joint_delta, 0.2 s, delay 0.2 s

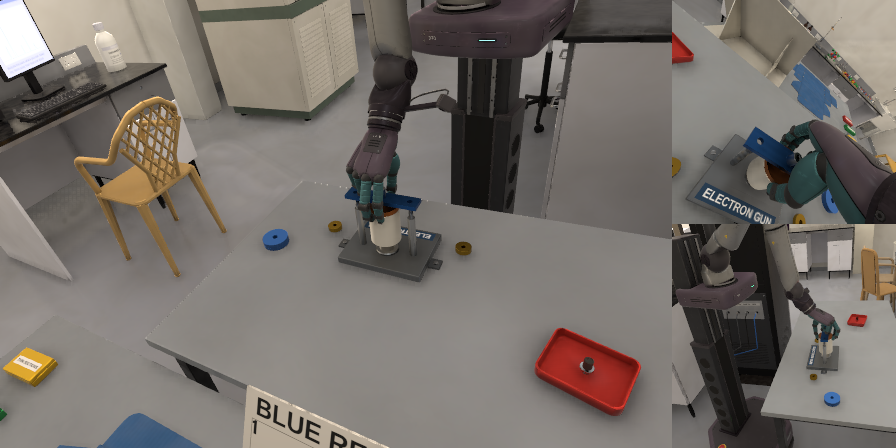R joints 10 53 13 121 6 -31 -19, 497 42 118, 2 -1 -100, 99 13 2, 50, tips 15 13 124, 24 78 126, 6 78 125, -10 43 56, -22 42 51. Torso joints 891. Base. Camera 1027 426 578, -58 -56 -60, -60 79 -15

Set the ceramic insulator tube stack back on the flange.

R511522510491504488484486t502529494i499484498m500485496r500500500l501500500 B500500500
